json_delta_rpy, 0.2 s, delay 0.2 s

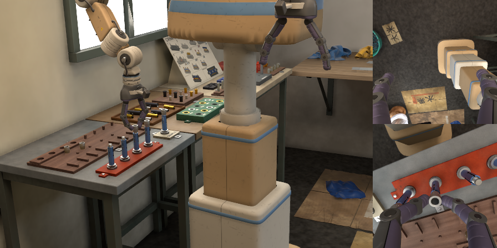R 56 -375 101, -2 0 -100, 96 -29 -2, 15, tips 0 -16 146, 0 16 147. L 294 285 415, 0 0 -100, 0 -100 0, 126, tips 0 75 146, 0 -74 147. Base. Camera 1383 713 641, -79 -53 -30, -54 84 -3

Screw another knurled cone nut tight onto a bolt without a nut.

{"right": {"position": {"x": -0.3, "y": 0.5, "z": -0.1}, "rotation": {"roll": -0.3, "pitch": -0.5, "yaw": -20.7}, "grip": 0.01}}
